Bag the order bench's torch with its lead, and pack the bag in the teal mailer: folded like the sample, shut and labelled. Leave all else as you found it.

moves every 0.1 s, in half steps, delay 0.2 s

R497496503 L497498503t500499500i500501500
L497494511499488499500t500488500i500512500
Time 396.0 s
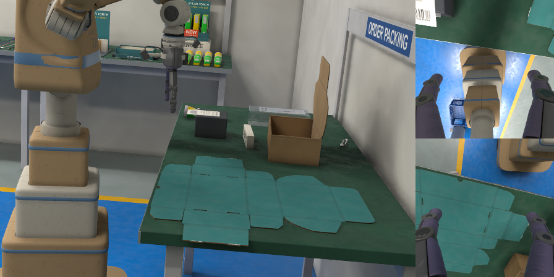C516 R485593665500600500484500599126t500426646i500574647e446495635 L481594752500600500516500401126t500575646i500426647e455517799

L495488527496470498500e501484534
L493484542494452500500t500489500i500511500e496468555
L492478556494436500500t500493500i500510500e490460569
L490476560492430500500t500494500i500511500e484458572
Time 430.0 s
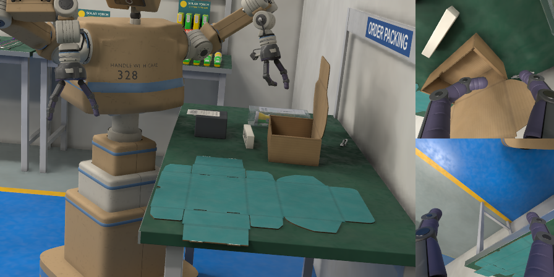C516 R415613696513598484579500561126t500426646i500574647e354544712 L571600798525594477567500574051t500564646i500496630e558534866

Lt500498501i500505497
Lt500492502i500509495
Lt500490502i500509495
Li500506497
Lt500495501i500502499
Lt500497500
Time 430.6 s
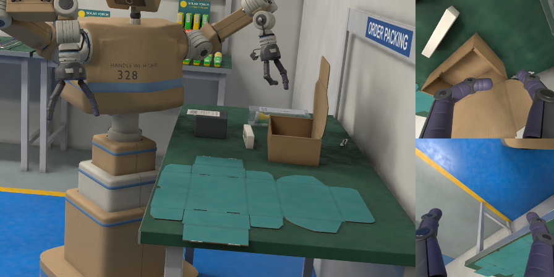C516 R415613696513598484579500561126t500426646i500574647e354544712 L571600798525594477567500574036t500557648i500504626e558534866

hold
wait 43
L515510513500502500500i500494501
L531522525500506503500t500514498i500485506
L547532536500508503500
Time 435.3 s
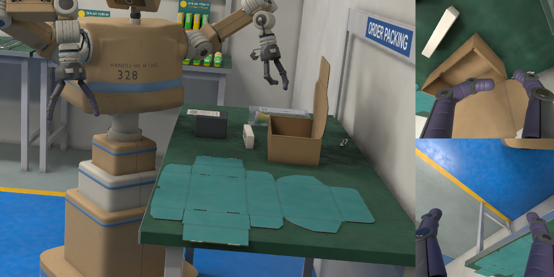C516 R415613696513598484579500561126t500426646i500574647e354544712 L571600798525594477567500574031t500553648i500505625e558534866

L556538543500508503500
L559542546501510501500t500505499i500495501
L560542548501510501500t500500499i500498500
L559540546500510503500
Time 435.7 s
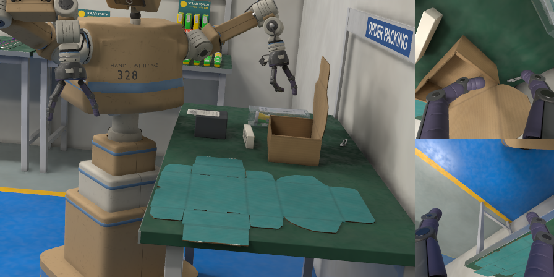C516 R415613696513598484579500561126t500426646i500574647e354544712 L581607805522595476571502571057t500566647i500492630e562543874

L559538544500508503500t500498500
L562536538499506501500t500496500
L564534534496502498500t500495500
L567530528492498494500t500495500
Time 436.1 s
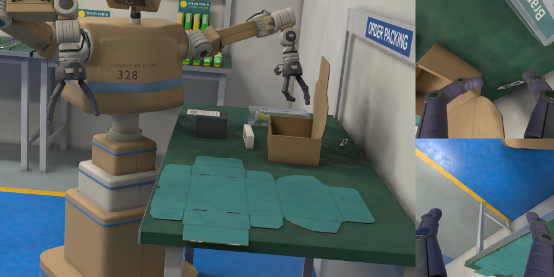C516 R415613696513598484579500561126t500426646i500574647e354544712 L594616814517595475576504565058t500566646i500490631e564554881

L570522520489494494500t500497500
L570518514486490494500t500498500
L568516506485488492500e506528500
L565514494483486491500
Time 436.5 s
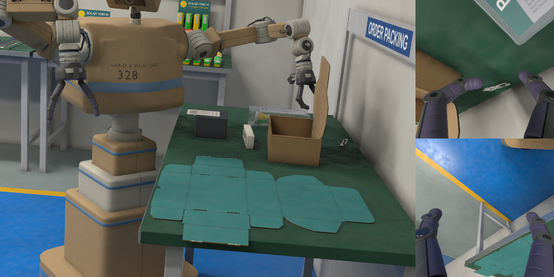C516 R415613696513598484579500561126t500426646i500574647e354544712 L609624820518593470576506565053t500560646i500490631e564560884

L557512483483486491500t500503500i500501499
L547508471485486489500t500499501i500505497
L538506465488486490500t500493502i500508496
L534506458488486490500t500490502i500509495
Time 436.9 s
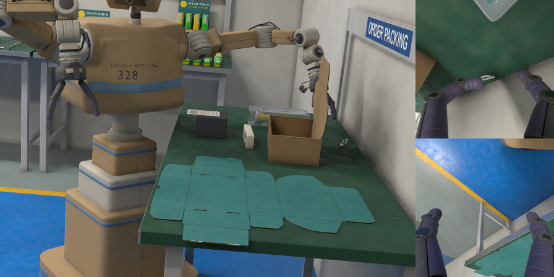C516 R415613696513598484579500561126t500426646i500574647e354544712 L624628820526588461570511571052t500560646i500490630e565565883

L529506455486488491500i500506497
L523504460488490492500t500496500
L517502468492490494500t500498500i500501500
L508498482
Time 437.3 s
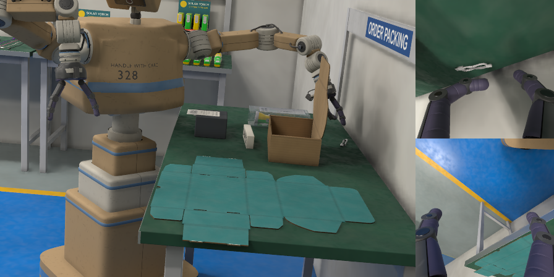C516 R415613696513598484579500561126t500426646i500574647e354544712 L632630812535583457563513576036t500552648i500499626e567565879

hold
L497494500499500499500
L497496500
hold
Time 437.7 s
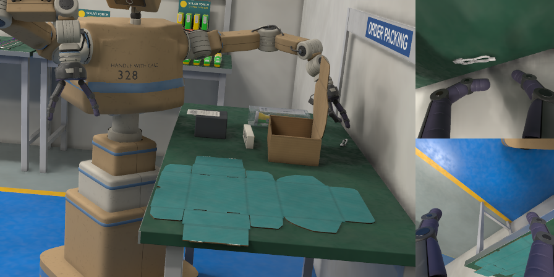C516 R415613696512598484579500561126t500426646i500574647e354544712 L635631807539581456560514579034t500550648i500500626e568566876

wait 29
Lt500501500i500502501
Lt500505499i500506501
Lt500492501i500506501
Lt500489501i500504501
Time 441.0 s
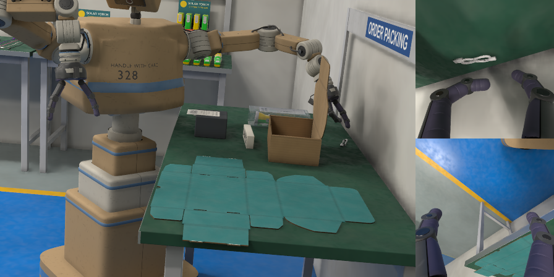C516 R415613696512598484579500561126t500426646i500574647e354544712 L635631807540580456560514579033t500550648i500500626e568566876

Li500501503
Lt500489501i500499504
Lt500489500i500499504
Lt500489500i500498504
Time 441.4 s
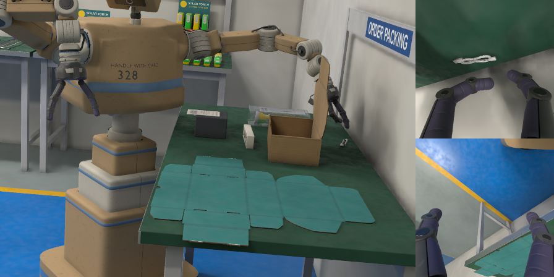C516 R415613696512598484579500561126t500426646i500574647e354544712 L635631807540580456560514579020t500542649i500505628e568566876

Lt500489499i500498504
Lt500490499i500498504
Lt500490498i500497504
Lt500491498i500497504
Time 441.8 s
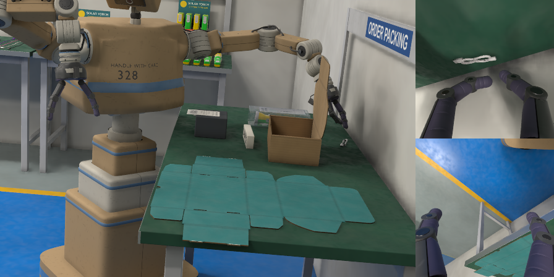C516 R415613696512598484579500561126t500426646i500574647e354544712 L635631807540580456560514579010t500529649i500503633e568566876

Lt500491499i500497504
Lt500493499i500497504
Lt500493499i500497504
L497494500i500496504
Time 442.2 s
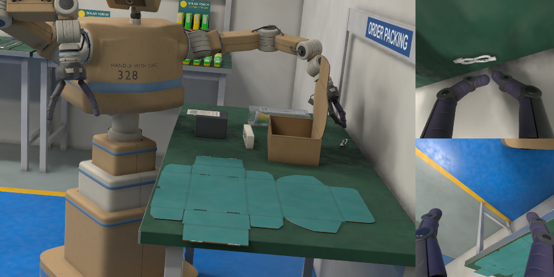C516 R415613696512598484579500561126t500426646i500574647e354544712 L635631807540580456560514579001t500517647i500499638e568566876

Li500496503
Li500496504
Li500496503
Li500497503
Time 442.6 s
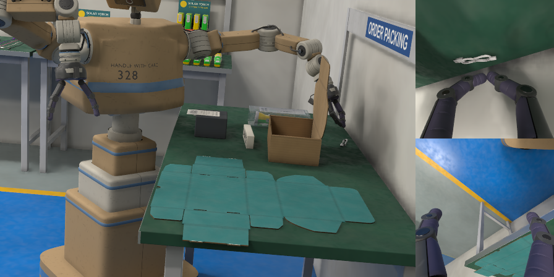C516 R415613696512598484579500561126t500426646i500574647e354544712 L635631807540580456560514579000t500511646i500495643e568566876

hold
L500500497499498499500i500499501
L507506490499496499500
L515512484497494500500
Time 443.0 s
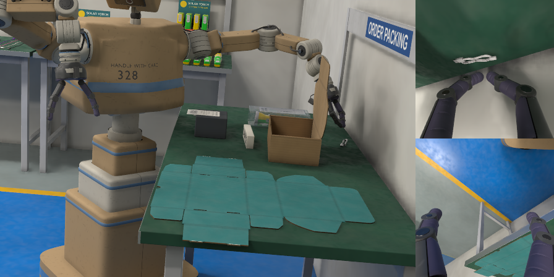C516 R415613696512598484579500561126t500426646i500574647e354544712 L635631807540580455560514579003t500511646i500491647e568566876

L524518478497490500500
L525520477499490499500
L524520478499490499500
L516520485499492499500
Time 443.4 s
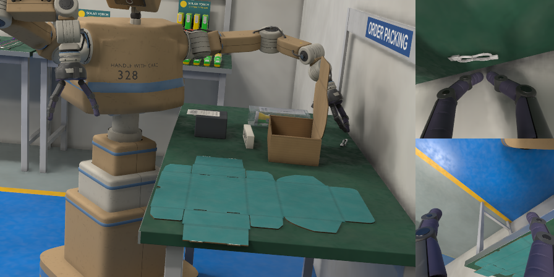C516 R415613696512598484579500561126t500426646i500574647e354544712 L640635803542579457556515582003t500511646i500491647e569566871

L509518492499496499500
L504518496
L501518499500498500500
L500516500
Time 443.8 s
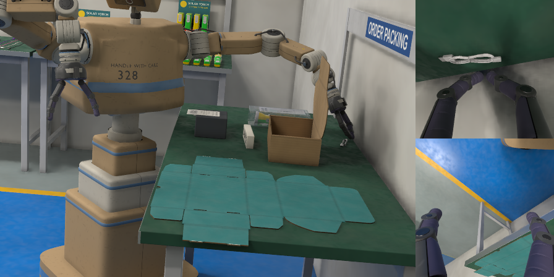C516 R415613696513598484579500561126t500426646i500574647e354544712 L643639800545579458552515584003t500511646i500491647e571568865

L500512500
L497508500
Lt500501501
hold
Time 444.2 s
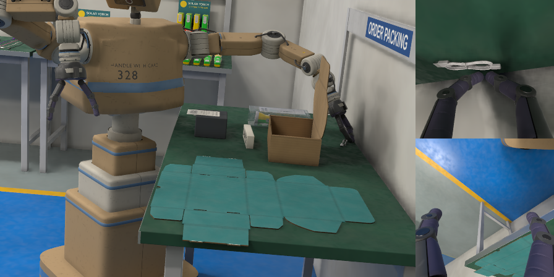C516 R415613696513598484579500561126t500426646i500574647e354544712 L644642800545579458551515585002t500509645i500491647e571570863

Lt500502502
Lt500503503
L496504498
L494502500t500504502
L490502504501504501500t500504501
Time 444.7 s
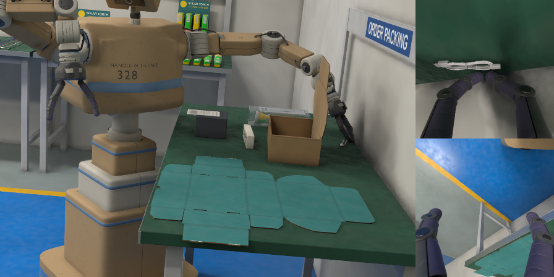C516 R415613696513598484579500561126t500426646i500574647e354544712 L644642800546579458551515585002t500510646i500491647e571570863

L484500509503510500500t500503500
L478500517506514500500t500501499
L475500520506516500500t500500498
L474500519508520500500t500499498
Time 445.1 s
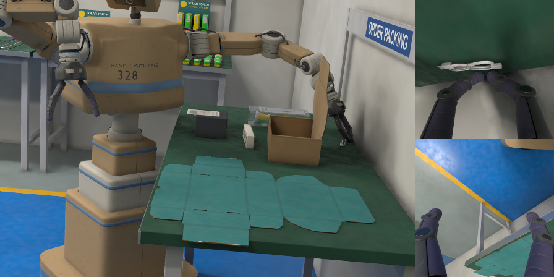C516 R415614696512598484579500561126t500426646i500574647e354544712 L642642800544579458555514582004t500512647i500491647e571570865

L472498514510522499500t500497498
L471498513511524498500t500498500i500499500
L470500509510526496500t500499501
L470500506510526496500i500498500
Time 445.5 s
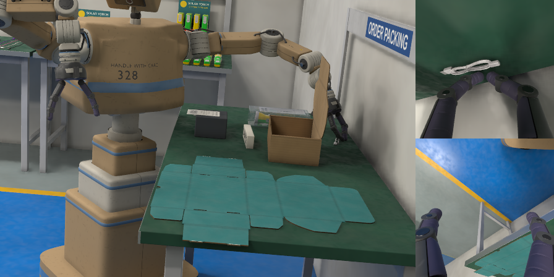C516 R415613696513598484579500561126t500426646i500574647e354544712 L637642803538581456567508574002t500510645i500491646e570569870

L472500504510524496500i500496501
L479494503509520498500i500494502
L490482504504512499500i500492503
L497472503501506499500i500492503
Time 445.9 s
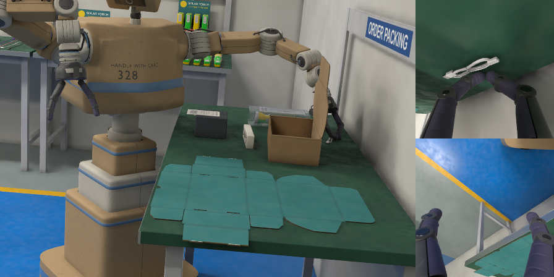C516 R415613696513598484579500561126t500426646i500574647e354544712 L631642804533583456579501561001t500510646i500492645e569568872

L500468503500504500500i500499501
L500472500500504500500i500503499
Li500505498
hold
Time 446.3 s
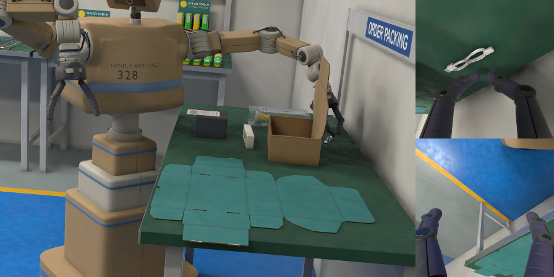C516 R415613696512598484579500561126t500426646i500574647e354544712 L631637805531584455582500557008t500510646i500485648e569567873

hold
L497498503501506499500t500516497i500481491
L496498504501514499500t500519491i500479484
L494498505501520499500t500520485e502506493
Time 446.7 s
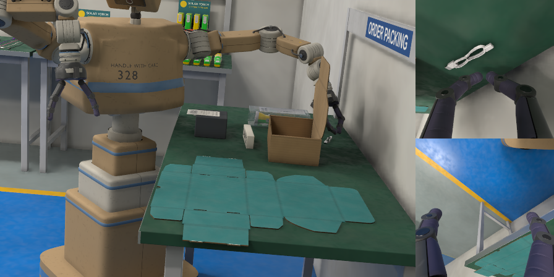C516 R415613696512598484579500561126t500426646i500574647e354544712 L631636804531584455583500556004t500510646i500489646e569566873

L493500504503524500500t500510487i500493491e505508490
L491502505504526499500t500502492i500500497e505508487
L493500504503526497500e503500486
L493500504501526499500t500498499
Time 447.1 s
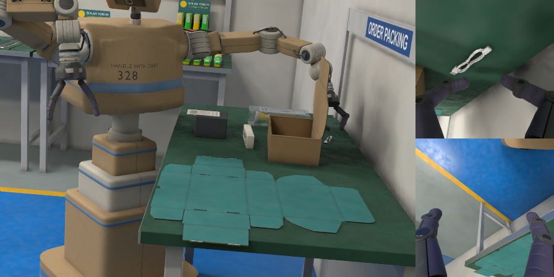C516 R415613696513598484579500561126t500426646i500574647e354544712 L630637805524584452590498543043t500531631i500471631e569567872

L493500504501526499500t500505505i500504499
L491500505503526497500t500504503i500501500
L491500505503524497500t500498499i500499500
L491500505504524499500
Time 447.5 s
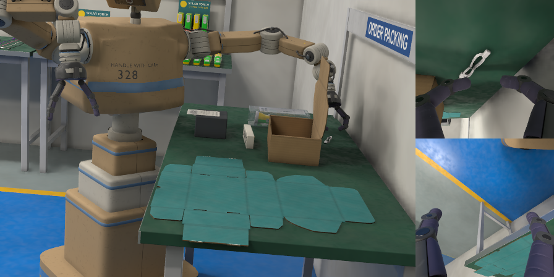C516 R415613696512598484579500561126t500426646i500574647e354544712 L629638806515585450597497524040t500531633i500474630e570567870

L491502505504526499500i500499500
L494500503501522499500
L494498503501516499500
hold
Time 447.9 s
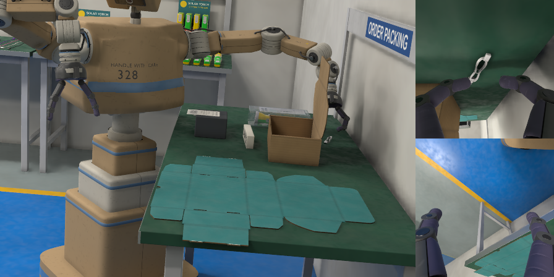C516 R415613696513598484579500561126t500426646i500574647e354544712 L627639807507586450600495505038t500528630i500473630e571566866

L496496501500502500500
hold
hold
L497510500
L496522501
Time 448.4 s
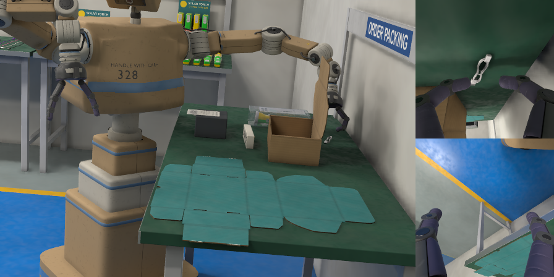C516 R415613696513598484579500561126t500426646i500574647e354544712 L627639807504586450600495500038t500528630i500473630e571566863

L496524501
L496518501
L496516501
L497512500
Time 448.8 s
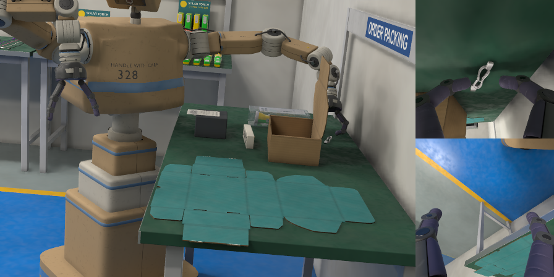C516 R415613696512598484579500561126t500426646i500574647e354544712 L626643807504586450600495500038t500528630i500473630e571568864

L499506501
hold
Li500500501
hold
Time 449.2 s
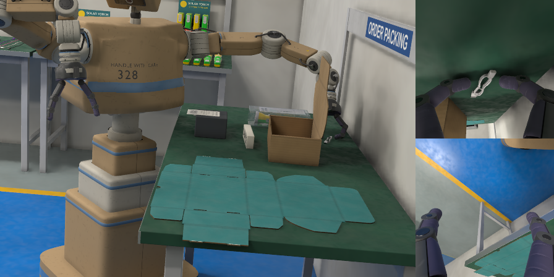C516 R415613696513598484579500561126t500426646i500574647e354544712 L626646807504586450600495500038t500528630i500473630e571570864

Lt500495500i500504501
L499498501501500501500
L499498501500500503500
L500498500500500506500t500497500i500505501
L499498501i500505501
Lt500498500i500505500
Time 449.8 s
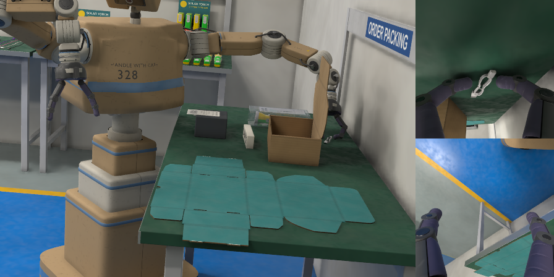C516 R415613696513598484579500561126t500426646i500574647e354544712 L626646807503586450600496500031t500523630i500476630e571570862

L499498501500500500500t500497500i500505500
L499498501t500497500i500505500
Lt500497500i500501500
Lt500500498i500504498
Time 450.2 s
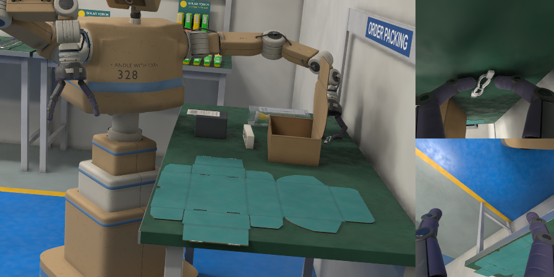C516 R415613696513598484579500561126t500426646i500574647e354544712 L626646807501587450600499500024t500521630i500480631e572570860

Lt500498497i500507496
Lt500496497i500511495
Lt500497499i500506498
Lt500498500i500503499
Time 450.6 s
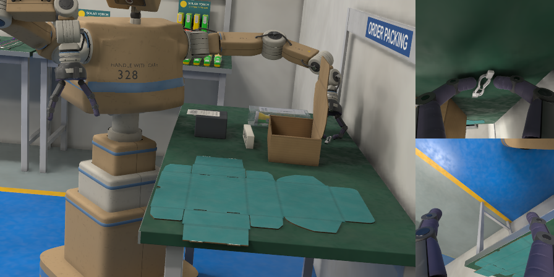C516 R415613696513598484579500561126t500426646i500574647e354544712 L626646807501587450600499500022t500520629i500482630e572570860

hold
hold
L497490500t500497499i500504499
L497482503
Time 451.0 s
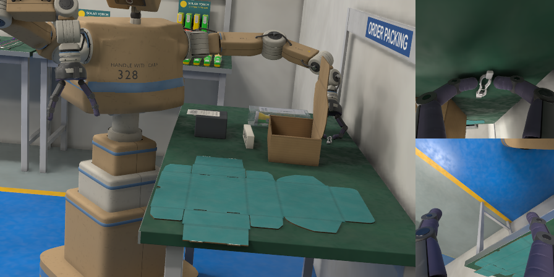C516 R415613696512598484579500561126t500426646i500574647e354544712 L626646807501587450600499500021t500520629i500483630e572570860

L494472517503492500500
L489466532506482503500
L484464545507474502500
L482466552508468503500t500497499i500506498
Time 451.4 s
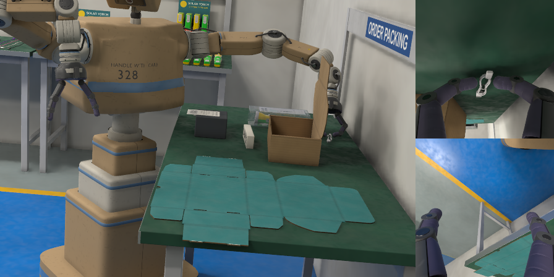C516 R415613696512598484579500561126t500426646i500574647e354544712 L626643808502587451600498502021t500520629i500482630e571568863

L476466554510466505500t500496499i500507497
L465468548511466503500i500508497
L445472529508470503500t500495498i500508496
L427474510507474505500t500494497i500509495
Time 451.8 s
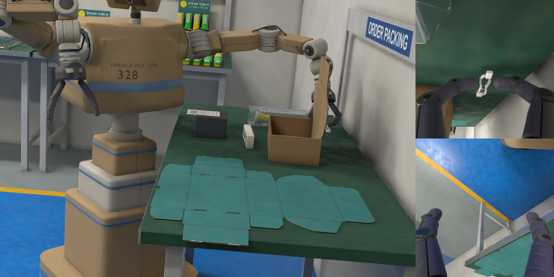C516 R415613696512598484579500561126t500426646i500574647e354544712 L623636819511590457597500525020t500520630i500483631e568566877

L418476497506478503500i500510494
L418480488506482503500
L419478482504484504500t500494498i500511495
L417472478503484503500
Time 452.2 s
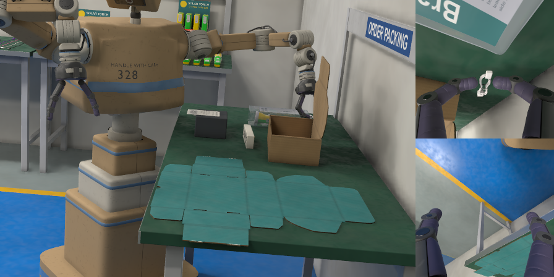C516 R415613696512598484579500561126t500426646i500574647e354544712 L609631822518592465590499544019t500519629i500483631e564569888

L421458467503484503500e506470480
L428446457501486504500e509444465
L440438449500488503500e506428456
L446436441497490500500
